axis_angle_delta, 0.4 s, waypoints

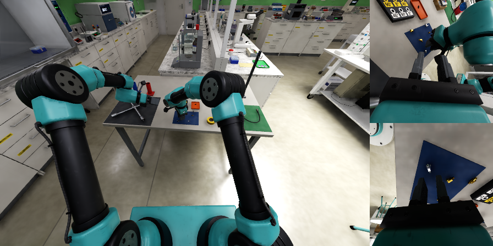R 680 14 878, 1 -2 -100, 90 43 0, 22. L 690 175 1006, 20 -87 -45, -69 -45 57, 32. Camera 49 -1 1500, 68 -1 -74, -2 -100 0

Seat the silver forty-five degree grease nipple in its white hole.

right position: 0.0 -0.1 -2.6; rotation: -0.03 -0.07 1.00 0.5
left position: 0.0 0.0 0.0
